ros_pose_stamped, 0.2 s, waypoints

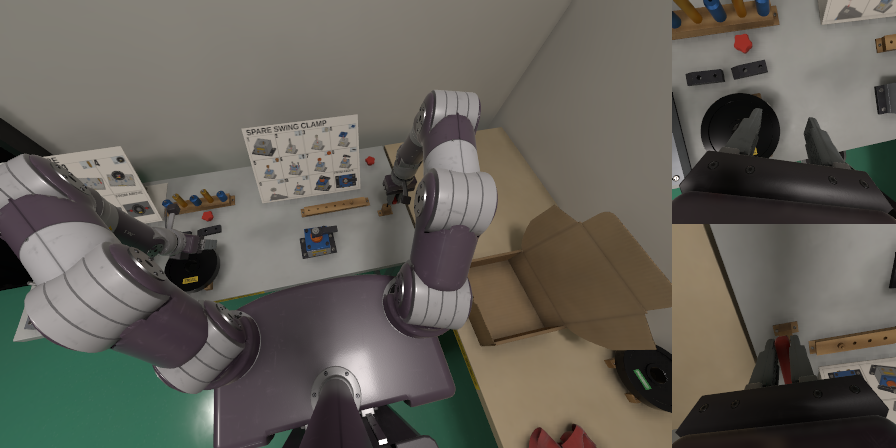R 448 -317 136, 0 0 -100, 1 100 0, 20. L 395 334 172, 36 -14 -92, -35 -94 0, 60. Base. Camera 5 -13 904, 45 -9 -89, -20 -98 0
right_pose: {position: {x: 0.4478, y: -0.3167, z: 0.1361}, orientation: {x: 0.003, y: 1.000, z: 0.000, w: 0.001}}
right_gripper: {position: 0.0196}
left_pose: {position: {x: 0.3947, y: 0.3340, z: 0.1723}, orientation: {x: 0.965, y: -0.175, z: 0.193, w: 0.038}}
left_gripper: {position: 0.0604}
base: {forward: 0.0000, left: 0.0000, turn_left: 0.000}

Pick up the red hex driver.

right_pose: {position: {x: 0.4488, y: -0.3172, z: 0.1568}, orientation: {x: 0.006, y: 1.000, z: 0.000, w: 0.002}}
right_gripper: {position: 0.0001}
left_pose: {position: {x: 0.3947, y: 0.3341, z: 0.1723}, orientation: {x: 0.965, y: -0.175, z: 0.193, w: 0.038}}
base: {forward: -0.0002, left: 0.0000, turn_left: 0.000}
